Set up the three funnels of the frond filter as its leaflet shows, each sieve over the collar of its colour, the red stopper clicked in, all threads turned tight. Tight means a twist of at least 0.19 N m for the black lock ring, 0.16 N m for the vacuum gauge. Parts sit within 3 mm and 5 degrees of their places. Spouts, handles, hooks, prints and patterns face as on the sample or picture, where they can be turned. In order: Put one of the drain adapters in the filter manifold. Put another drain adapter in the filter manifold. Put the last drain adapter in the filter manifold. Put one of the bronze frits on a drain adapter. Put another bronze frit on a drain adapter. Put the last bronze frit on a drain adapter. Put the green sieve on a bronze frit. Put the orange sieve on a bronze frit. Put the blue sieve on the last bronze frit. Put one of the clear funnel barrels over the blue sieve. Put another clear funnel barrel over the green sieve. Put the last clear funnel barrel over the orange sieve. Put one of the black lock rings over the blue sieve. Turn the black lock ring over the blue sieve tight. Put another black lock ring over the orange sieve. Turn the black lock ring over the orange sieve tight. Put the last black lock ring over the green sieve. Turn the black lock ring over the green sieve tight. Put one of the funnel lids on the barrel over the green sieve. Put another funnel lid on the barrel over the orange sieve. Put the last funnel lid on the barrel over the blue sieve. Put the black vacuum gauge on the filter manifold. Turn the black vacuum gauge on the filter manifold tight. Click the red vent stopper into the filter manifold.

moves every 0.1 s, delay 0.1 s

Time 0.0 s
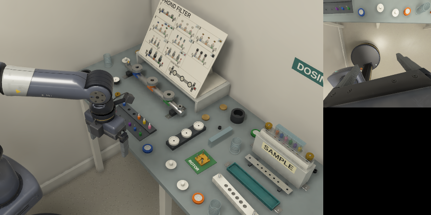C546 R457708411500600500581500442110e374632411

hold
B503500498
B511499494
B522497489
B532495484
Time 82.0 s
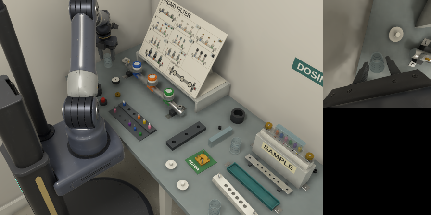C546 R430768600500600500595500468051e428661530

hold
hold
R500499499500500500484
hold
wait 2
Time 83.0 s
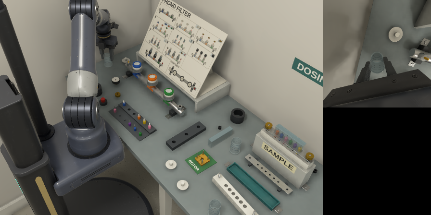C546 R431766600500600500595500468038e428661529

R515461489500510500500
R525461481500512500500
R534465475500514500500
R541471471500516500500
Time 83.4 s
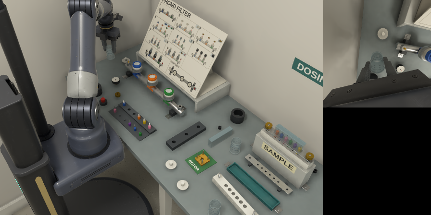C546 R437751595500600500590500456038e431652521

R543478468500517500500
R545482467500517500500
R542486469500516500500
R539490472500515500500
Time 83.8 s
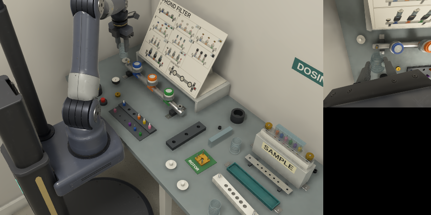C546 R458740580500600501574500433038e439642505

R531495478500513500500
R518501486499510500500
R509503492499506499500
R503502496500502499500
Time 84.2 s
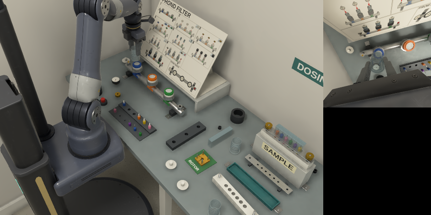C546 R468739572500600500561501421038e442641502

hold
hold
hold
R500505500
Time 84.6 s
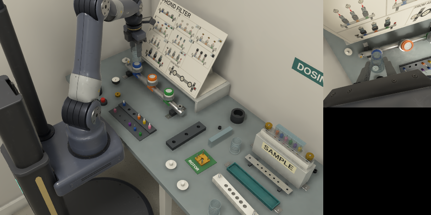C546 R469739571500600500560500420038e442641502

R500510500
R500512500
R500509499
R500506499
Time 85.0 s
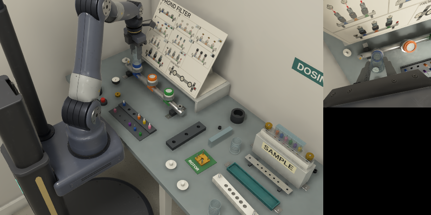C546 R469744572500600500560500420038e443642504

R500504499
hold
hold
R500499499500500500512
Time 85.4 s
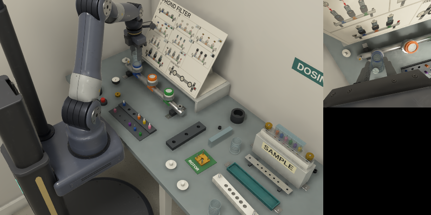C546 R469745572500600500560500420038e443642504

hold
hold
hold
hold
R500493499
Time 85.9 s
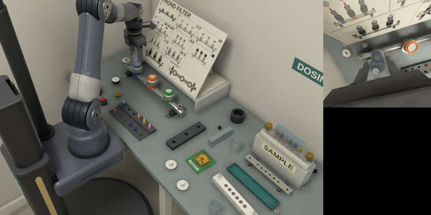C546 R469745572500600500560500420050e443643504

R500484499
R500471499
R501464496
R506473485
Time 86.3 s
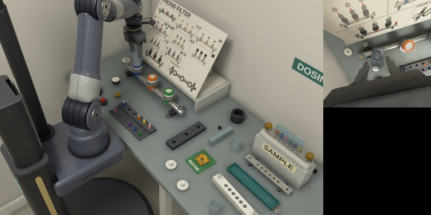C546 R469738572500600500560500420050e442641502

R512488471
R518499457
R521503447
R523506443
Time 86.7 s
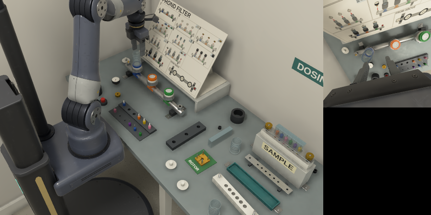C546 R474732560500600500560500420050e441636491

R523507442
R523507443
R523507443
R523507443
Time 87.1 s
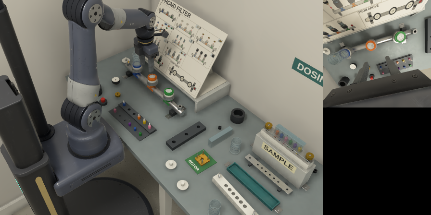C546 R483735536500600501560500420050e439632478

R523507443499500500500
R523507444
R523507443
R523507443
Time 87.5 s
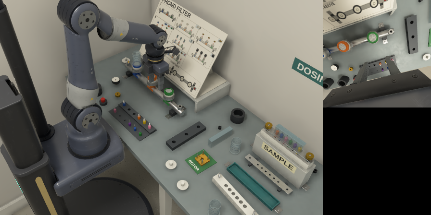C546 R493738511500600501560500420050e438631469

R523508444
R524508444
R524507443
R524507443499500500500
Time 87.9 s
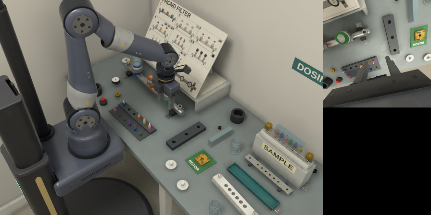C546 R502741486500600501560500420050e439631465

R524508444
R524508444
R524508443
R525507444
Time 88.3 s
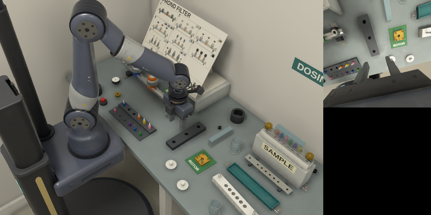C546 R512745462500600501560501420050e447632461

R525508443
R524508443
R524508443
R525508443
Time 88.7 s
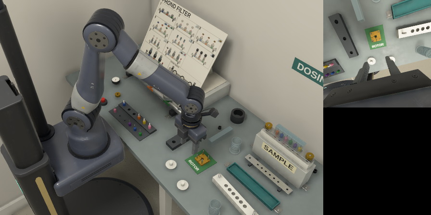C546 R522748437500600500560500420050e458636453

R525508444
R524509444
R523510444
R522511448
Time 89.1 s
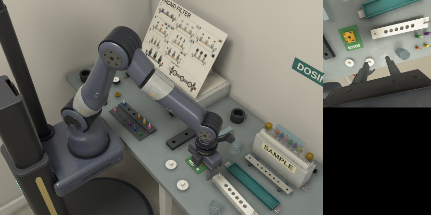C546 R532752412500600500560500420050e470643441

R519512456
R513512470
R508510483
hold
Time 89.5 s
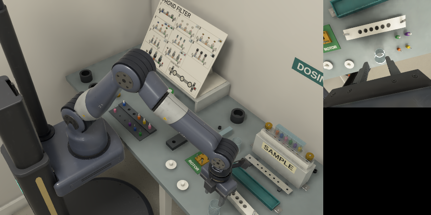C546 R540757392500600500560500420050e479654429

R501501499500500500500
hold
hold
hold
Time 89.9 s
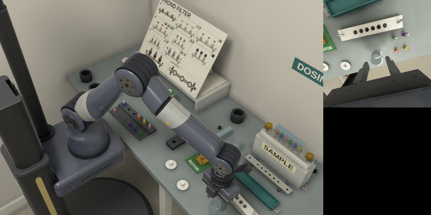C546 R540758391500600500560500420050e479654428

hold
R499499501
R499499502
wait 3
R499507501
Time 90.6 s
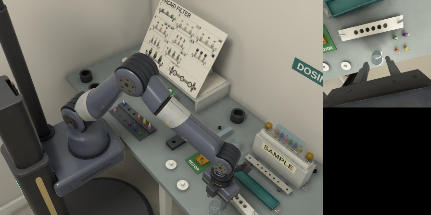C546 R540758392500600500560500420050e479654429

R498515501
R498520501
R499519501
R500514500
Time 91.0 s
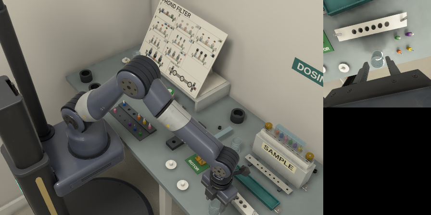C546 R540765392500600500560500420050e482657427

R500509500
R499503500
hold
hold
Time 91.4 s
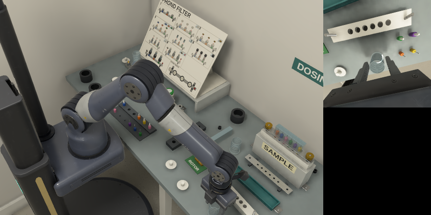C546 R540768392500600500560500420050e483658427

hold
R500500501500500500485
hold
hold
R499499500
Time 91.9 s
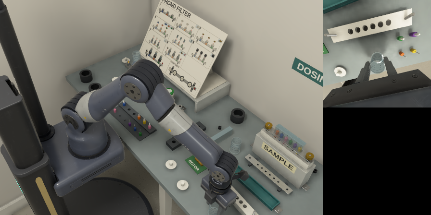C546 R540768392500600500560500420038e483658427

hold
hold
R499495501
R499488501
R499477504
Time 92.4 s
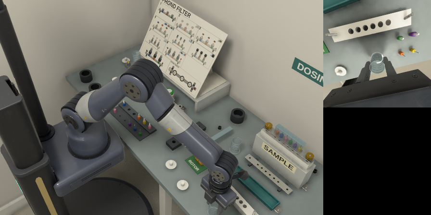C546 R540767392500600500560500420038e482658427

R498463510
R494456522
R489458535
R486466547
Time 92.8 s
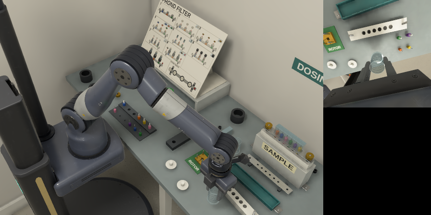C546 R538751399500600500560500420038e476650432

R485475554
R484485557
R483491560
R483494559
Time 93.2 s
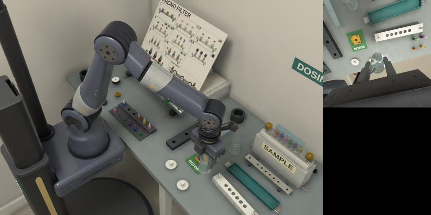C546 R531742426500600500560500420038e463638449

R483495560500500500500
R483496559
R484497558
R484497559
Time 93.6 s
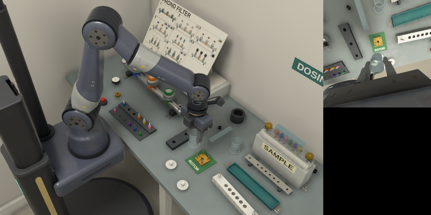C546 R525740449500600499560499420038e456635456

R483496560
R483496559
R484496560
R484496560
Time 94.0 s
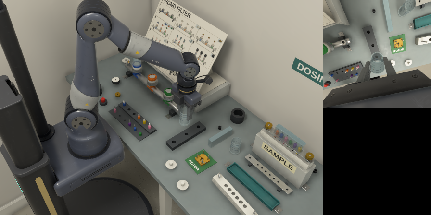C546 R518739475500600499560499420038e449633464

R484497558
R484497560
R485497559
R485499558
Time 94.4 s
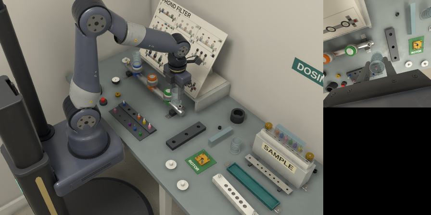C546 R510737504500600499560499420038e447633472

R486502553
R488504543
R493506526
R497506513
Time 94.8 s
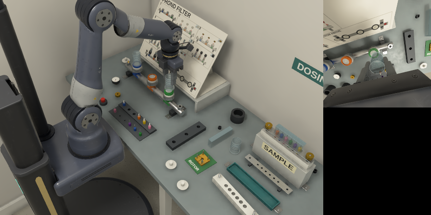C546 R505738522500600499560499420038e449634478

hold
hold
hold
hold
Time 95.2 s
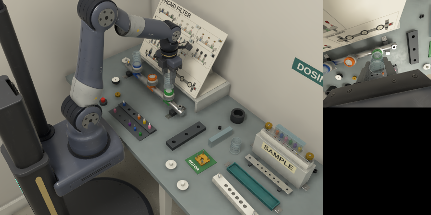C546 R505739524500600500560500420038e450635480

hold
R501500498
hold
hold
hold
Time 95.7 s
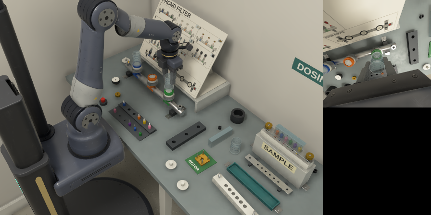C546 R505739523500600500560500420038e450635479

R499505500
R499510501
R500511500
R500509499
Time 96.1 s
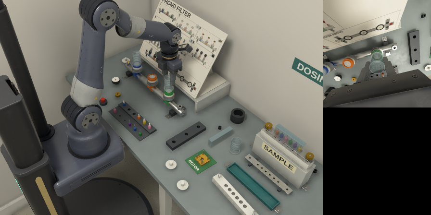C546 R505743524500600500560500420038e451636481

R500506499
R499504500
hold
hold
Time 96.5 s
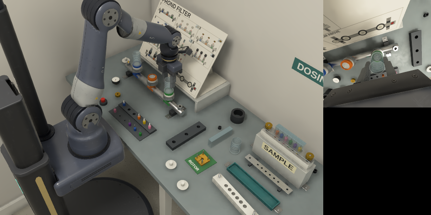C546 R505745524500600500560500420038e452636481

R500500499
hold
R500500499500500500512
R500499499
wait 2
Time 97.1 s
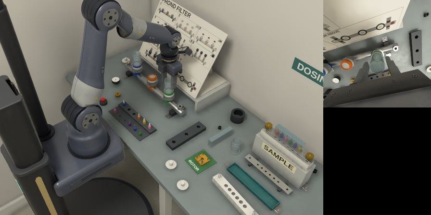C546 R505745524500600500560500420050e452636482

R500499499
R500493499
R501484499
R504475496
R510472490
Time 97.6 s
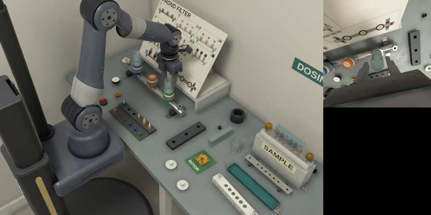C546 R505742523500600500560500420050e451635480

R523480477
R535492465
R541502458
R544506456
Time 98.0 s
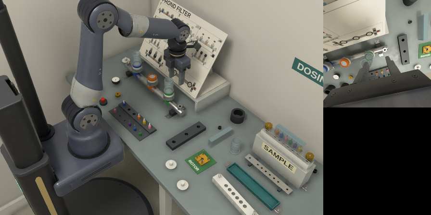C546 R514734514500600500560500420050e451635476

R543509457
R542511457
R542512457
R544512457
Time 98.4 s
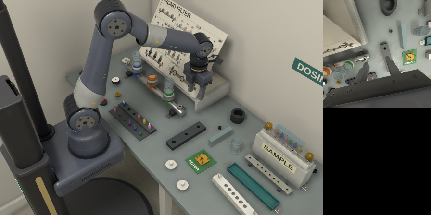C546 R535738493500600500560500420050e466640471

R543512458
R543514457
R541516459
R540520461
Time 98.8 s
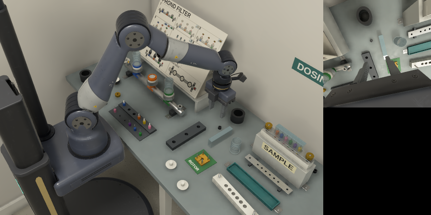C546 R552743476500600500560500420050e478646467

R536526465
R527528472
R516524483
R507518493
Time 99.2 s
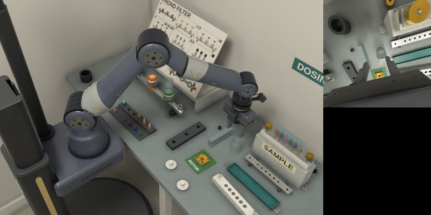C546 R568755460499600500560500420050e493659460

R501509498
hold
R499499500
hold
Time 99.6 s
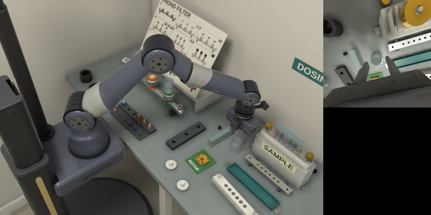C546 R569758459500600500560500420050e494660460

hold
hold
R499499501
hold
hold
R499499500
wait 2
R498507500
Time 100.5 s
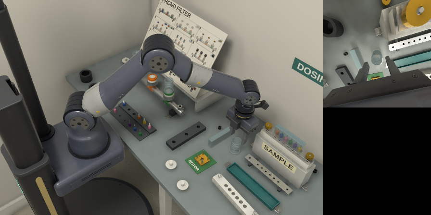C546 R569758459500600500560500420050e494660460

R498515500
R498519500
R499518500
R499513500
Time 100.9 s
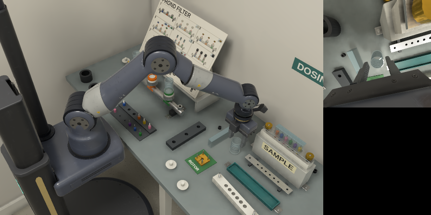C546 R569764459500600500560500420050e496662460

R499509499
hold
R499500500
hold
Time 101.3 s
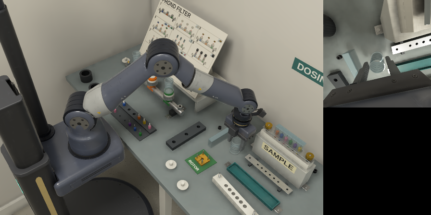C546 R569768459500600500560500420050e497664460

hold
R500499500500500500485
hold
hold
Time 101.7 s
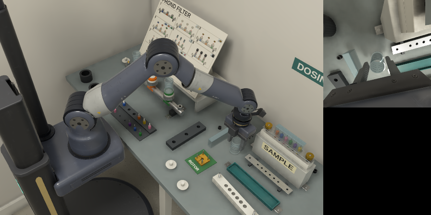C546 R569768459500600500560500420045e497664460

hold
R499498499
R499492499
R498483500
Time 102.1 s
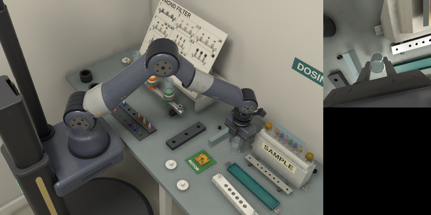C546 R569767459500600500560500420038e497663460

R496468503
R493455507
R487448514
R479449521
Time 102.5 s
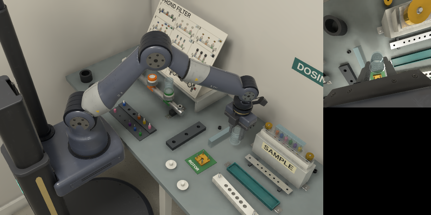C546 R567752461500600500560500420038e492658461

R471456529
R465463536
R461472541
R459480543
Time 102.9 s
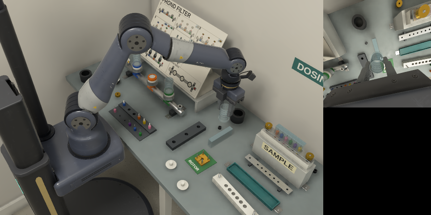C546 R554734475500600500560499420038e478646466

R458486543
R457488544
R457489545
R457490545
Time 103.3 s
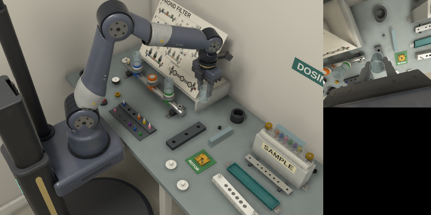C546 R534728497500600499560499420038e460637472

R457490545
R457490545
R457490544
R457490545
